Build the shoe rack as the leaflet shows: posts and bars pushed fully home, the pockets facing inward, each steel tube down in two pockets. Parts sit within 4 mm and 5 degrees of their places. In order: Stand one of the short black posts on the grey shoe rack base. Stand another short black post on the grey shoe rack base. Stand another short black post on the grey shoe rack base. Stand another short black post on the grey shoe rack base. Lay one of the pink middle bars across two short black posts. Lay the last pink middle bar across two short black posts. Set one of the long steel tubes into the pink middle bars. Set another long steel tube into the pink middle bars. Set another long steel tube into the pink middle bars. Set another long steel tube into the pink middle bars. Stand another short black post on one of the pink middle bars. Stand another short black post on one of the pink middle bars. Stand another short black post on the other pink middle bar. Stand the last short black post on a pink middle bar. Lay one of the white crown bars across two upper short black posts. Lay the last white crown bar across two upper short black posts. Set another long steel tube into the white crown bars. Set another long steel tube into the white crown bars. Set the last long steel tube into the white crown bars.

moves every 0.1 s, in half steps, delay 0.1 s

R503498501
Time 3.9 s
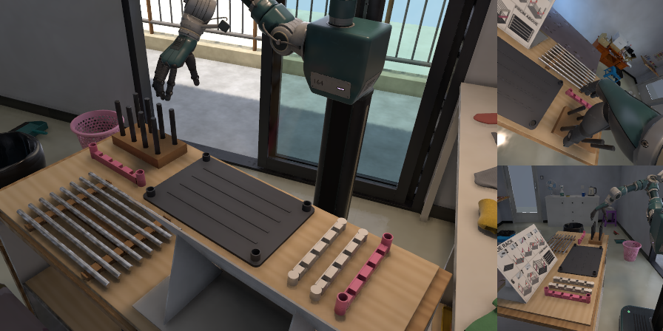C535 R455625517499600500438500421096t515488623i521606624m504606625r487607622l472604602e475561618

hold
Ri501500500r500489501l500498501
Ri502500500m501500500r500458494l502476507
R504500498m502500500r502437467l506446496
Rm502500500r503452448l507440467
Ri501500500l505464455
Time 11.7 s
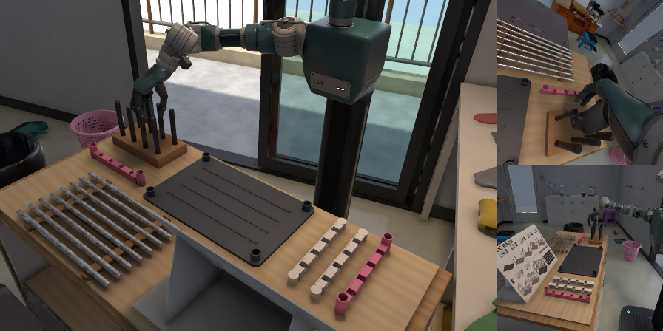C535 R433644514500600500407500463029t515525624i524569625m506569625r490541566l479539560e453620603

R504526500t500503500i500497500m500496500
Rt500504500i500497500m500496500
Ri500497500m500496500
Rt500504500i500497500m500496500
Rt500504500i500497500m500496500
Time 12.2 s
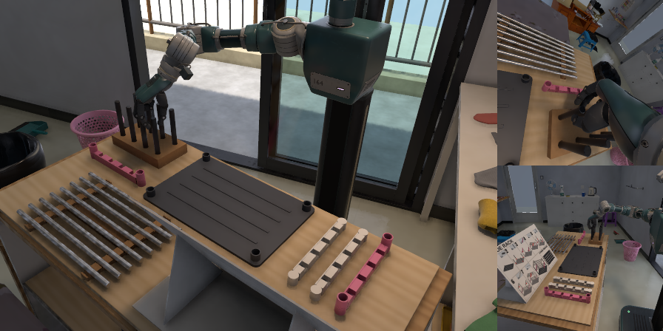C535 R433650514500600500407500463018t515531624i524564625m506563625r490541566l479539560e454621604

R503500501t500504500i500496500m500496500
Rt500504500m500495500
Rt499499500i500496500m500501500
R503496501i500496501
R502480499i500496500
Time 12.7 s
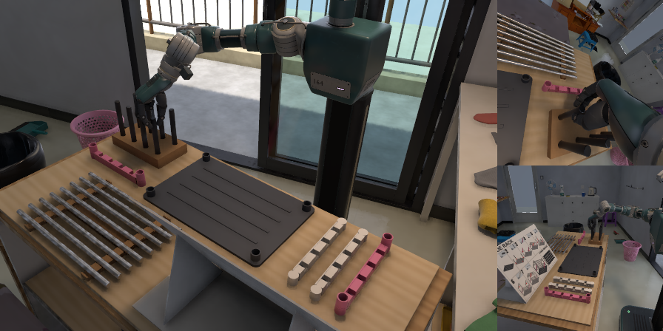C535 R433650514500600500407500463011t516533625i524559625m506559626r490541566l479539560e454621605

R502462499i500494500
R505452497500496500500i500494500
R509454491500492500500t500502500i500497500m500499500
R521460466500486500500t501505499i499499499m500498499r500500499l500500499e490492465
R536468439500480500500r500500498l500500498
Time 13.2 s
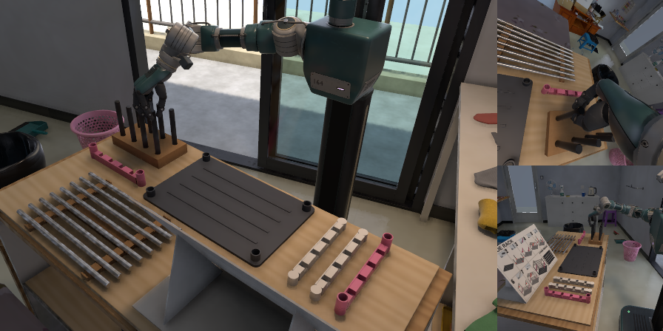C535 R434642513500600500408500461010t515532625i524553626m506561625r490541566l479539560e453620602

R549474415500476500500i500499499m500497499r500500497
R557480405500476500500t500504499i500498499l500500498
R562486400501478502500
R562490402501480502500
R563498404498480501500
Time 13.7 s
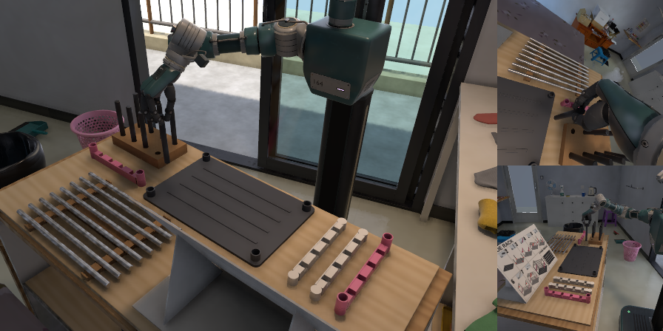C535 R445636493501600500417501444008t515534624i524553625m506560625r490541563l479539557e450621581

R564502406497480499500e511504415
R564508406498478501500e516502415
R566510405498478501500e520502416
R567514407500478500500e525506416
R567512407500478500500e530506418
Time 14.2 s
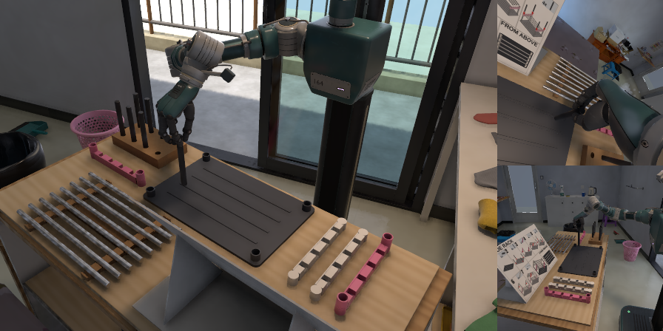C535 R460638468500600500429500430008t515534624i524553625m506560625r490541563l479539557e453622558

R567510407498478501500e533504420
R569506406497480499500e538498420
R569504408498480501500e542494421
R569502406498480501500e549494420
R569500406498482501500e554492422
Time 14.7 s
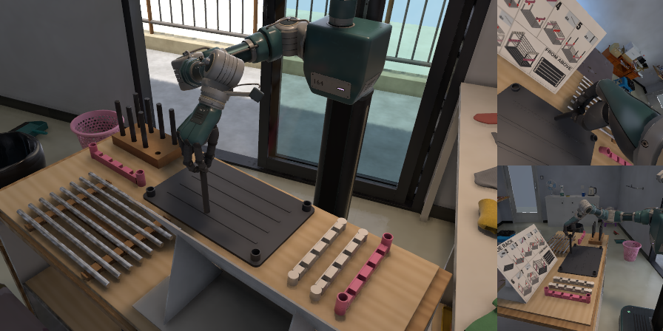C535 R477640444501600501443501418008t515534624i524553625m506560625r490541563l479539557e462621536

R567498407498484501500e557482425
R564496410498484501500e562484429
R559498415497484499500e563484435
R547500431497488499500
R533500452498492501500
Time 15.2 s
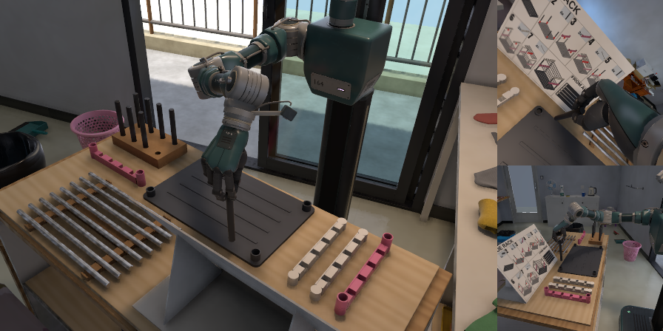C535 R493640420501600501457501410008t515534624i524553625m506560625r490541563l479539557e477617517

R520500473498496501500
R511500486
R505500496
hold
hold
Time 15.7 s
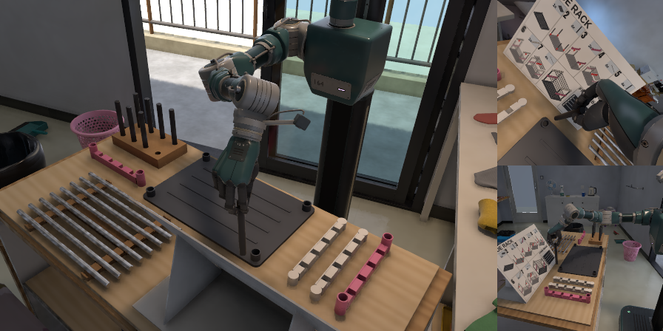C535 R498641413500600500460500408008t515534624i524553625m506560625r490541563l479539557e484616512

hold
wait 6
R520500510
R535504519
R541508521500498500500
R532510516
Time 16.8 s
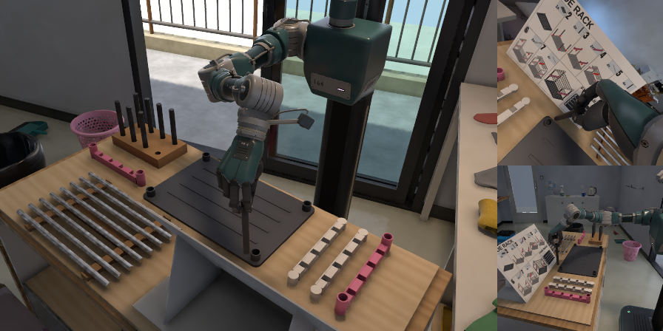C535 R501641414500600500460500408008t515534624i524553625m506560625r490541563l479539557e483617512

R519512509
R509512505
R504514500
R504516500
R506520499
